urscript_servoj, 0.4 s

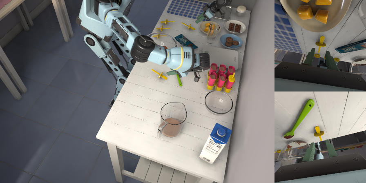R joints 104 37 -98 64 115 -112 36, 458 -302 85, -73 9 -68, -12 -99 0, 36. L joints 106 26 -96 62 110 -107 37, 500 213 85, -60 0 -80, -1 -100 1, 35. Torso joints 420. Base. Camera 614 -1196 1057, -23 56 -79, 93 36 -1
servoj([1.8232, 0.6536, -1.7146, 1.1252, 2.0125, -1.9619, 0.6263]) # right
rq_move(172) # right
servoj([1.8543, 0.4492, -1.6839, 1.0837, 1.9189, -1.8620, 0.6501]) # left
rq_move(173) # left
set_torso([0.420])
set_base([0.000, 0.000, 0.0000])

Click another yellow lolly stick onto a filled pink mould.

servoj([1.8134, 0.6512, -1.7215, 1.1220, 2.0101, -1.9475, 0.6171]) # right
servoj([1.8507, 0.4475, -1.6853, 1.0804, 1.9180, -1.8606, 0.6480]) # left
